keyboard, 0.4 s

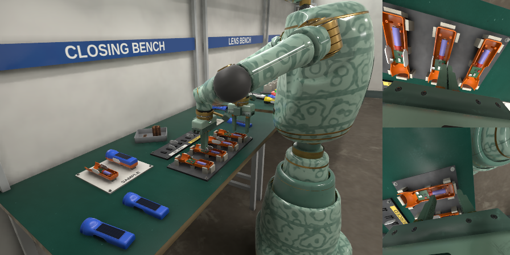R 207 389 987, 0 100 -1, 81 -1 -59, 50. L 32 395 844, -4 100 2, -58 -1 -81, 1. Base. Camera 452, -2 35 94, 100 5 0

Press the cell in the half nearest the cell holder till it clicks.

R> a76 r5 w22 e25 x34 L> d1 f5 x1
